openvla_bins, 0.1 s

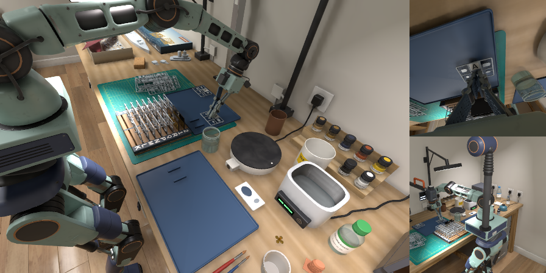R 34 -103 872, -44 79 43, 50 61 -61, 3. Base. Camera 1338, 6 -73 -68

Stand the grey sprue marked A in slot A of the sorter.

129 121 122 128 128 128 0 128 128 128
